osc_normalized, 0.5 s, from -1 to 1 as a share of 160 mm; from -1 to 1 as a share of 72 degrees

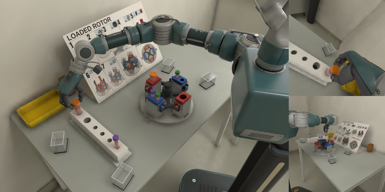R 694 -13 900, -1 0 -100, 52 85 0, 30, tips 15 22 125, 24 67 126, 6 67 126, -10 40 66, -21 39 59. Base. Camera 263 551 1583, 17 -69 -71, -97 -23 -1

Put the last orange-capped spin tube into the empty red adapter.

[-0.002, -0.001, 0.171, 0.000, 0.000, 0.000, 0.74, 0.011, 0.102, -0.030, -0.007, -0.036, -0.015, 0.000, -0.034, -0.022, 0.000, 0.001, -0.024, 0.003, 0.003, -0.020, 0.000, 0.000, 0.000]
